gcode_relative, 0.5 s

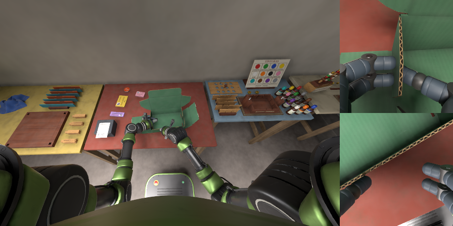R 444 -12 57, 35 -13 -93, -34 -94 0, 65, tips 0 -41 141, 12 41 143, -12 41 143. L 583 136 34, 79 -14 -60, -11 -99 8, 0, tips 0 7 129, 12 -8 131, -12 -9 130. Base. Camera 100 -1 881, 52 -1 -85, -2 -100 0

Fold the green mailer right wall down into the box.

T1 G91 G1 X-32.9 Y-38.0 Z16.8 A0.5 B-0.1 C1.1 S59.7
T1 M100 (thumb) 0.0 4.7 -0.1
T1 M100 (index) 0.0 -3.1 0.1
T1 M100 (middle) 0.0 -3.4 0.0
T2 G91 G1 X0.8 Y-0.1 Z1.1 A-0.2 B-8.4 C0.0 S0.3
T2 M100 (middle) 0.0 -0.7 1.3
